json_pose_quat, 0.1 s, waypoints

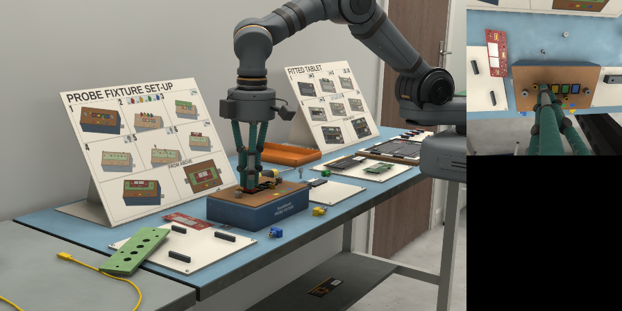R 400 482 79, 0 0 -100, 69 -72 0, 12. Base. Camera -339 1499 429, 59 -77 -23, -79 -61 1
{"arm": {"position": [0.400, 0.482, 0.079], "rotation": [0.002, -0.929, -0.371, -0.001], "gripper": 0.012}, "base": [0.000, 0.000, 0.000]}

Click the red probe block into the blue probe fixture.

{"arm": {"position": [0.400, 0.482, 0.082], "rotation": [0.001, -0.928, -0.372, -0.001], "gripper": 0.009}, "base": [0.000, 0.001, 0.000]}
